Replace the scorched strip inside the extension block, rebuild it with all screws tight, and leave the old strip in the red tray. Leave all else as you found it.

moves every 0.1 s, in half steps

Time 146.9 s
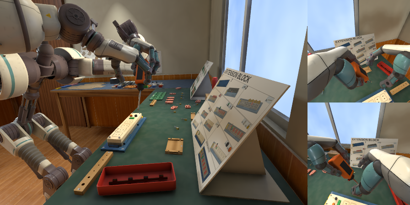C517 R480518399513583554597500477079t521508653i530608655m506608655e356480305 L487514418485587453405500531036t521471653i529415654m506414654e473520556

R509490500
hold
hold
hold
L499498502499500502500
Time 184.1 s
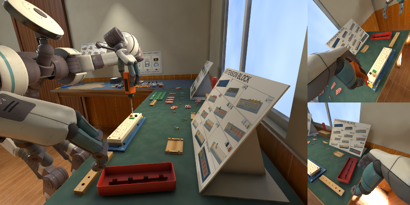C517 R458544314499591542600500502080t521508653i530608655m506608655e320501298 L466530447499600501426499567036t521471653i530415654m506415654e463496578

L502518501
hold
hold
hold
hold
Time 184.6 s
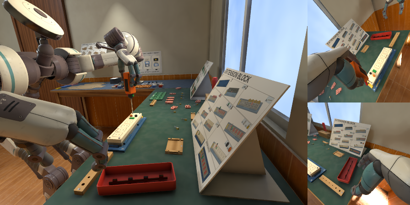C517 R458544314499591542600500502080t521508653i530608655m506608655e320501298 L467530447499600501426498567036t521471653i530415654m506415654e463496578

hold
hold
hold
hold
hold
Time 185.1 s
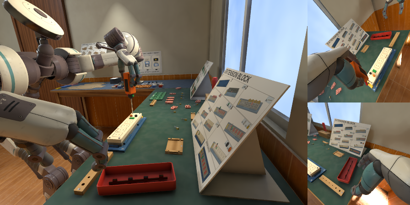C517 R458544314499591542600500502080t521508653i530608655m506608655e320501298 L467530447499600501426498567036t521471653i530415654m506415654e463496578

hold
hold
hold
hold
hold
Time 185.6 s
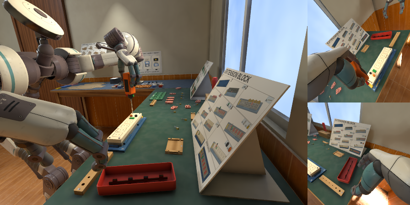C517 R458544314499591542600500502080t521508653i530608655m506608655e320501298 L467531447498600501425498566035t526472653i530415654m506417653e463496578

L500514500t497468491i500520495m501506498
hold
Lt492468491
Lt490468490i501521494
hold
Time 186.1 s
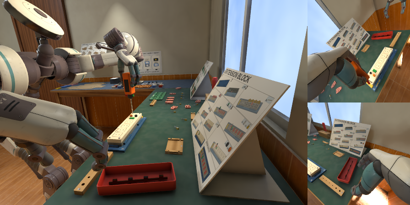C517 R458544314499591542600500502080t521508653i530608655m506608655e320501298 L467531447499600501424499565035t530472653i529414654m506419653e463496578

Lt488468490
hold
Lt487469490m500504499
L501514498500498500500
L501514498500490500500t486469490
L502514501502476501500e509492480
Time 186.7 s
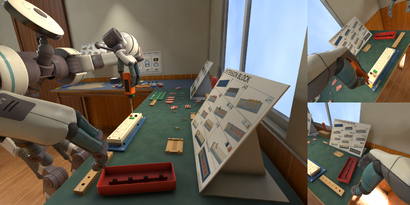C517 R458544314499591542600500502080t521508653i530608655m506608655e320501298 L466531447499600500419499559035t526471653i529414654m506418654e463496576

L503514499502464501500e514482469
L503514499502460501500
L502514501502460501500m501509497
L504512502503468499500
L502512501503480499500t501471492i500519495m500512497
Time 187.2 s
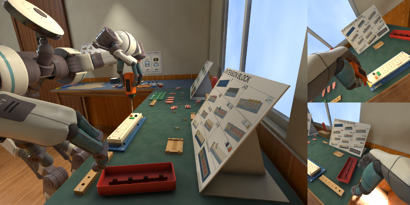C517 R458544314499591542600500502080t521508653i530608655m506608655e320501298 L467531447499600499404499528035t513470652i531416654m507413654e467491567

L500512500502490501500
L499512502t506471492i499517495m500513496
hold
Lt508470492
hold
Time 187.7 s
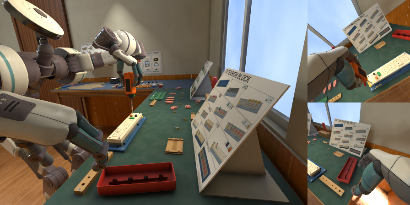C517 R458544314499591542600500502080t521508653i530608655m506608655e320501298 L467531447499600500403499525036t513471652i530417654m507413654e468491566

hold
Lt509470492m499513496
hold
hold
Lt508469492
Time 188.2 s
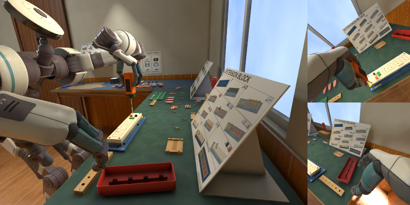C517 R458544314499591542600500502080t521508653i530608655m506608655e320501298 L467531447499600500403499526036t516471653i530416654m506414654e468491566

hold
hold
L502506501502504501500t508469491m500511497
L502500501502510501500
L502494501502512501500
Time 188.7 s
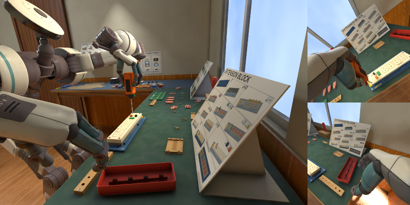C517 R458544314499591542600500502080t521508653i530608655m506608655e320501298 L467531447498600501405498530036t520471653i530416654m506415654e468491566

L499488502500510500500
L497488501498506499500
hold
hold
hold
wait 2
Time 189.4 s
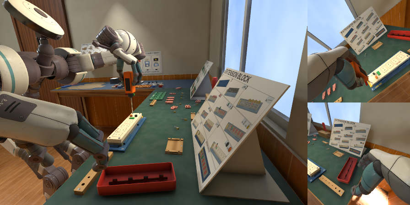C517 R458544314499591542600500502080t521508653i530608655m506608655e320501298 L467529447499600500406499534036t520471653i530415654m506415654e467491568

L502480501e497486501
Re500502500 L508464501e496478500
L521460507e492482508
L537470516502500501500e490494517
L561476525500498500500e485500528
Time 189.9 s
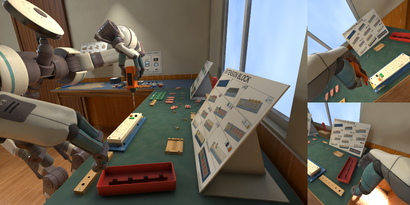C517 R458544314499591542600500502080t521508653i530608655m506608655e320502298 L471522449499600501406499534036t520471653i530415654m506415654e466488570

L579488535e483514538
L592492539500496500500e483516538
L599492542e482512536
L599492542500496500500t506469491i500519494e484512530
L599490542e487510525
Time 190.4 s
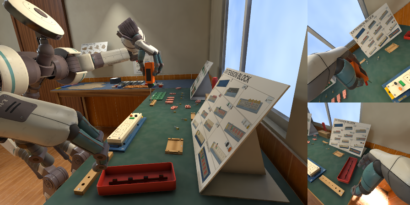C517 R458544314499591542600500502080t521508653i530608655m506608655e320502298 L496520459498600501405497531036t521471653i530415654m506415654e461491579

L598490541499496497500e489508519
L598492541e492506512
L598492539501496498500e496506509
L600492540e498504505
L598490539499496497500
